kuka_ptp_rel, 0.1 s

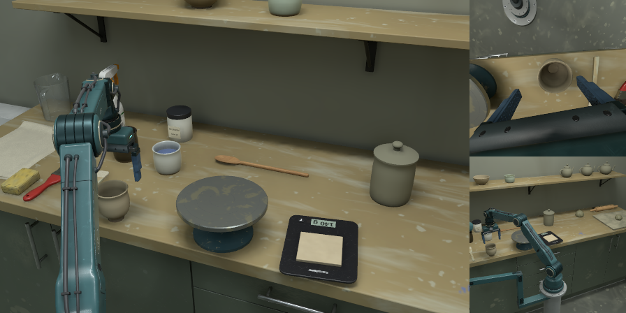R joints -30 43 60 1 77 19, 506 285 139, 0 -1 -100, -16 99 -1, 110. Camera -363 -394 784, 80 33 -49, 37 -93 -2

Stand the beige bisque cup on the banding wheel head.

PTP_REL {A1 -0.29, A2 0.39, A3 0.16, A4 -0.05, A5 -0.55, A6 0.33}
